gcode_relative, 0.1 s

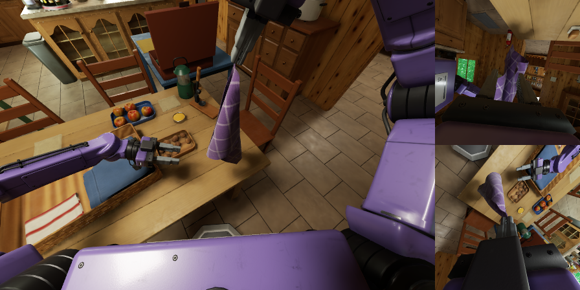R 417 -63 556, 17 29 -94, 4 95 30, 2. L 400 128 228, 0 -94 -33, 100 0 0, 41. Base. Camera 122 -4 685, 57 -4 -82, -6 -100 0

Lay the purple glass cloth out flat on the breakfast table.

T1 G91 G1 X0.3 Y-0.1 Z0.2 A-0.2 B-0.2 C0.4 S0.0
T2 G91 G1 X0.2 Y-1.3 Z-0.2 A-0.3 B0.0 C-0.1 S41.4
